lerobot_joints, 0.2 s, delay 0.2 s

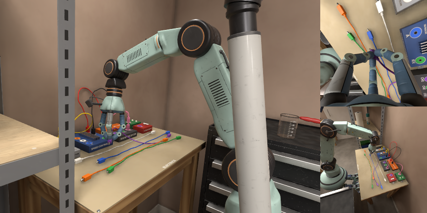R joints 1 12 91 13 74 50, 442 49 84, -14 22 -96, 55 -79 -26, 6, tips 0 -7 143, 12 4 145, -13 4 146. Torso joints 127. Base. Camera -112 595 356, 53 -83 -19, -83 -55 8
{"j1.pos": 0.8, "j2.pos": 11.5, "j3.pos": 91.4, "j4.pos": 13.4, "j5.pos": 74.3, "j6.pos": 49.9, "grip.pos": 4, "thumb_x.pos": 0.0, "thumb_y.pos": -7.1, "thumb_z.pos": 143.4, "index_x.pos": 11.8, "index_y.pos": 3.9, "index_z.pos": 145.4, "middle_x.pos": -12.6, "middle_y.pos": 4.4, "middle_z.pos": 145.5, "t1.pos": 127.1, "forward.pos": 0.0, "left.pos": 0.0, "turn_left.pos": 0.0}

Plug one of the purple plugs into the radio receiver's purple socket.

{"j1.pos": 0.1, "j2.pos": 6.6, "j3.pos": 96.6, "j4.pos": -1.5, "j5.pos": 62.6, "j6.pos": 34.6, "grip.pos": 0, "thumb_x.pos": 0.0, "thumb_y.pos": 0.3, "thumb_z.pos": 139.1, "index_x.pos": -6.3, "index_y.pos": -3.6, "index_z.pos": 134.9, "middle_x.pos": 5.5, "middle_y.pos": -2.8, "middle_z.pos": 135.1, "t1.pos": 127.1, "forward.pos": -0.1, "left.pos": 0.1, "turn_left.pos": 0.0}
